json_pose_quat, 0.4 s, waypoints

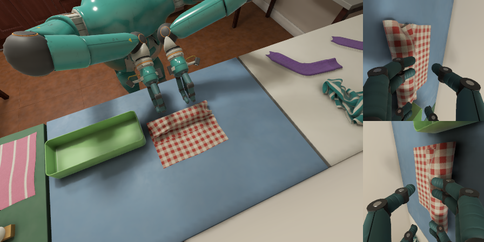R 496 -103 869, 80 -14 -59, -58 11 -81, 28, tips 0 -23 146, 12 22 146, -12 22 147. L 523 7 873, 80 -14 -58, 57 -10 82, 28, tips 0 23 145, 12 -22 146, -12 -22 146. Base. Camera 841 -221 1400, -43 24 -87, 55 83 -4
{"right": {"position": [0.496, -0.103, 0.869], "rotation": [0.293, -0.569, 0.685, -0.348], "gripper": 0.028, "thumb": [0.000, -0.023, 0.146], "index": [0.012, 0.022, 0.146], "middle": [-0.012, 0.022, 0.147]}, "left": {"position": [0.523, 0.007, 0.873], "rotation": [0.350, 0.681, 0.570, 0.298], "gripper": 0.028, "thumb": [0.000, 0.023, 0.145], "index": [0.012, -0.022, 0.146], "middle": [-0.012, -0.022, 0.146]}, "base": [0.000, 0.000, 0.000]}

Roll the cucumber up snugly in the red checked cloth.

{"right": {"position": [0.516, -0.106, 0.855], "rotation": [0.307, -0.558, 0.675, -0.374], "thumb": [0.000, -0.024, 0.146], "index": [0.012, 0.023, 0.147]}, "left": {"position": [0.541, 0.002, 0.857], "rotation": [0.372, 0.669, 0.560, 0.317], "thumb": [0.000, 0.024, 0.145]}}
